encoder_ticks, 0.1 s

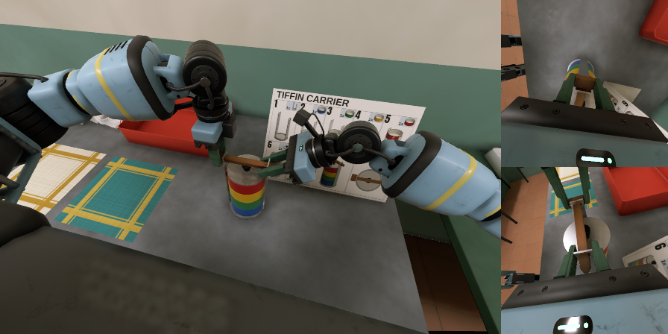R joints 92 29 -78 102 -82 45 -29, 466 59 199, -1 82 -58, 100 1 0, 28. L joints 108 40 -81 108 -90 98 -22, 464 174 213, 0 1 -100, 100 1 0, 35. Torso joints 453. Base. Head 14 50. Camera 160 19 564, 62 16 -77, 24 -97 0
3092,2382,1161,3211,1114,2564,1717,28,3276,2502,1128,3277,1022,3165,1801,35,453,0,0,2048,2207,2617

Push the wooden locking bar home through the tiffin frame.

3094,2371,1157,3208,1104,2558,1731,18,3276,2493,1130,3275,1025,3161,1807,0,453,0,0,2048,2206,2617
